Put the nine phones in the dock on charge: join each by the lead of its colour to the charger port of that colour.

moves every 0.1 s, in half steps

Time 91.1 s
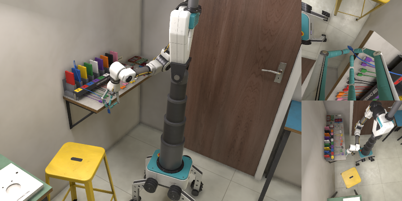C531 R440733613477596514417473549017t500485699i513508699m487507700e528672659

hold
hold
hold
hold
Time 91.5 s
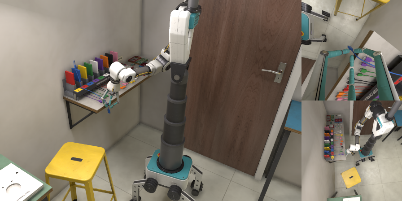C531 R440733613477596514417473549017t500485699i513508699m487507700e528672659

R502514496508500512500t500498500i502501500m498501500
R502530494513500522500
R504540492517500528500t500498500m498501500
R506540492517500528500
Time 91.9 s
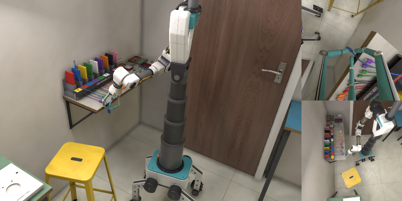C531 R440737612466592520421460547021t500483699i515509699m486508700e530673658

R506538494515500524500
R506534496512500520500
R504524496508500514500
hold
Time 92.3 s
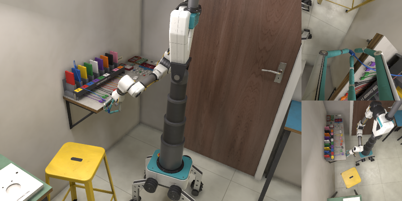C531 R440742612456586526426449544022t500483699i515509699m485508700e534674657

hold
Rt500502500i498499500m503498500
Rt500505500i496498500m505497500
hold
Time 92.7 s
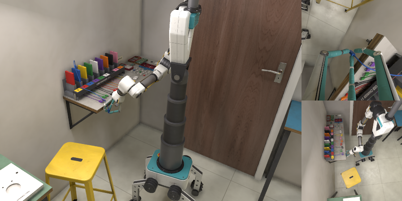C531 R440743612456586527427448544015t500486699i512507699m489506700e535674657

Rt500505500i496498500m505497500
Rt500505500i496497500m505497500
Rt500505500i496497500m505497500
Rt500501500i498499499m503499499
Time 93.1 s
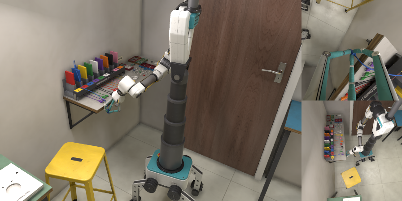C531 R440743612456586527427448544008t500491700i511506700m492505701e535674657

Rt500506497i490495495m510494495
Rt500512495i482491492m518490491
Rt500516493i478489490m521488489
Rt500514494m521489490
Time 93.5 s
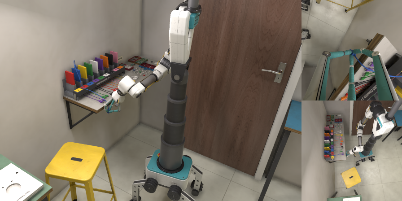C531 R440743612456586527427448544004t500493698i509505699m493503699e535674657

hold
Rt500512496
hold
Rm521490490
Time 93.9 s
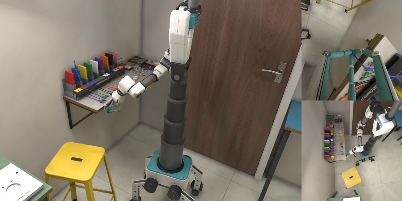C531 R440743612456586527427448544004t500493698i509505699m493503699e535674657

hold
hold
R512484492t500519492i470485485m530485484
R522466487t500522490i467483482m534483481e506502506
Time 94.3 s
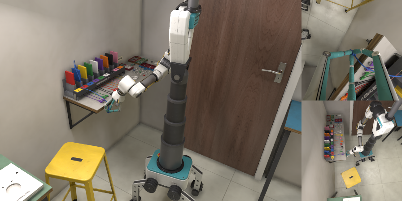C531 R440741612456586527427448544003t500494698i509505699m493503699e535675657

R522436485i466483482e504500508
R516412490m534483481e496498508
R504392498t500520492m535483481e488496508
R496382508t500519492i466483482e478492507
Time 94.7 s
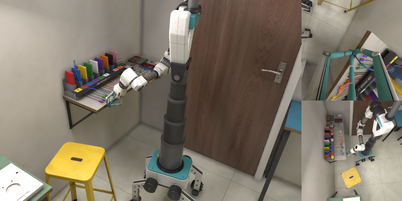C531 R443727611456586526427448544002t500495697i509505699m493504699e535674658

R479384526e470488513
R465392543500502498500e463484521
R451412563i465484481m535483480e459478531
R438428577500502498500
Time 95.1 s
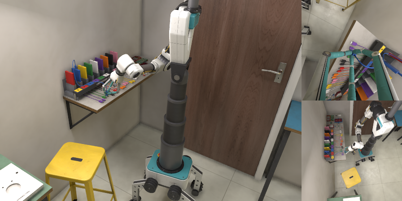C531 R437710619457586526426449545002t500495697i508505699m493504699e529672661

R432442586
R428448590500502498500
R424454590i465484481m536484480
R420462588e457466545
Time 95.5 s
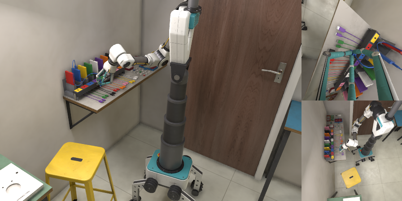C531 R424702634458587526426450546002t500495697i508505699m493504699e523667668

R416472586500500500500e455462543
R412480584e455462539
R412492576498500500500t500518493i464485481
R420504566
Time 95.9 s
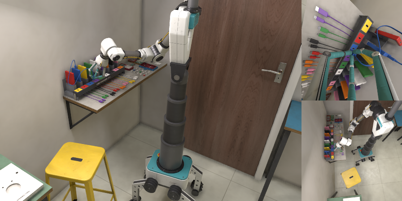C531 R411699647458587526426451546002t500495697i508505699m493504699e515661674

R443520547
R465530527500500500500m537485480
R486526510
hold
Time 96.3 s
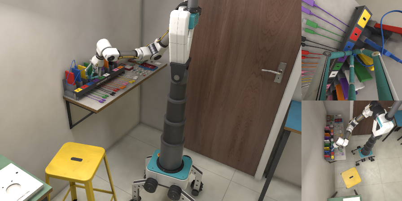C531 R403704654459587526426452546002t500496697i508505699m493504699e512659675

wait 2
Rt500517493i463485480m538485479
hold
R500500498
R500506498
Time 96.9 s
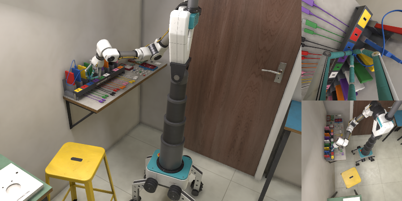C531 R403704654459587526426451546002t500496697i508505699m494504699e513659675

R502510496
R502514496t500516494i463486481
R502512496
R500510498
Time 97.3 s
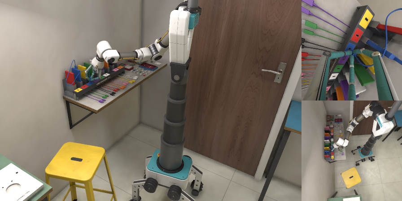C531 R403707654459587526426451546002t500495697i508506699m493504699e513660675

R500506498
R500506498
R502504498
R502504498
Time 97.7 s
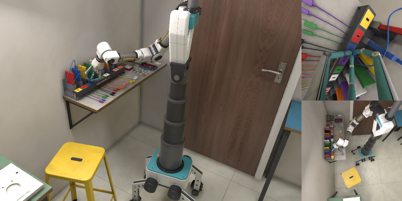C531 R403708654459587526426451546002t500496697i508506699m493504699e513660674

R502504498t500515494m537486479
hold
hold
R500506498
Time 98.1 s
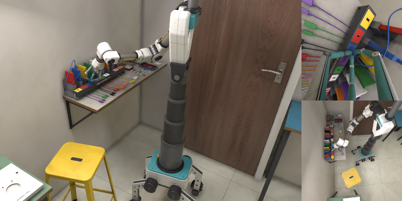C531 R403708654458587526426451546002t500496697i508506699m493504699e514660674

R500508498
R502512498t500514495i463486481m538486480
R502514498
R500516498
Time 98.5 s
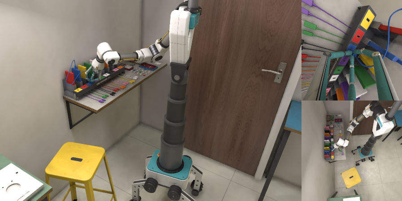C531 R403709653458587526426451546002t500496697i508506699m493505699e514660674

R500518500
hold
R500518500
hold
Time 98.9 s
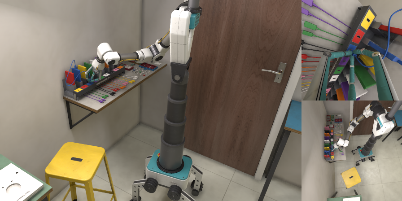C531 R403709653458587526426450546002t500496697i508506698m493505699e514661674

Rt500512495m538486479
Rt500520490i468480483m532480482
hold
R500518500
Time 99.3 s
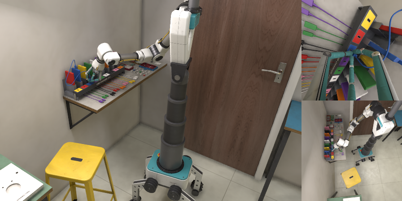C531 R404710653458587526426451546000t500499695i508503698m493502698e514661674

R498514500t500515494i467484483m534484482
R498516500
hold
Ri466485482m535485482
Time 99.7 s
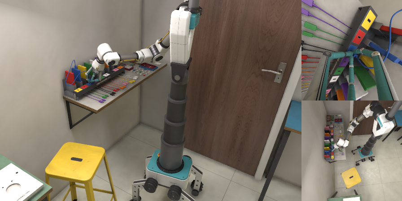C531 R404710653458587526426450546000t500499695i508504698m493502698e514661674

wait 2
R498518502i466485482m535486482
R498520502
R498522502t500516493i469483483m533483482
hold
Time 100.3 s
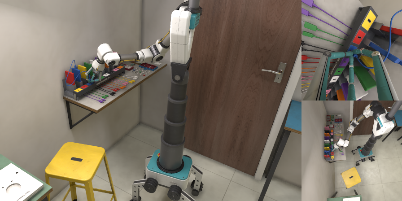C531 R404710653458587526426450546000t500499694i508504698m493502698e514661674

hold
hold
hold
R498522504
R498524504
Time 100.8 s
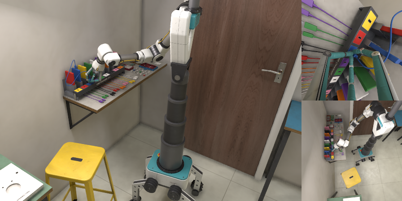C531 R404710653458587526426450546000t500500694i508503698m493502698e514661674

hold
hold
hold
hold
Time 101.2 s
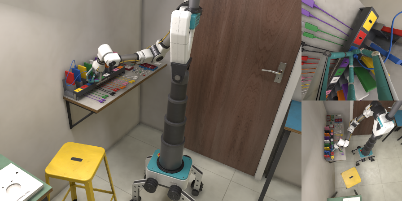C531 R404711653458587526426451546000t500501694i507502697m493500698e514661674

R496514504t500514495i470484485m531485484e498496506
R496498500t500513495i473487486m529486485
R502488494t500512496i474487487m529487486
R504486494t500492506i499501502m503502502
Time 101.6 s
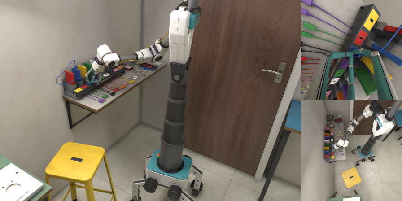C531 R403712653459587526426451546000t500501694i506502698m493501698e514661674

Rt500493505
Rt500495504i497500501m505501500
Ri496500499m505500499
Rt500502499i492497497m509497496
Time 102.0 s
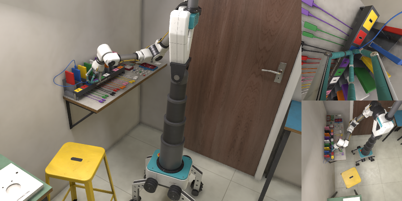C531 R404711653459587526426451546001t500496699i508503700m493503701e514661674

Rt500502499
hold
R502494496t500502500
R504490496
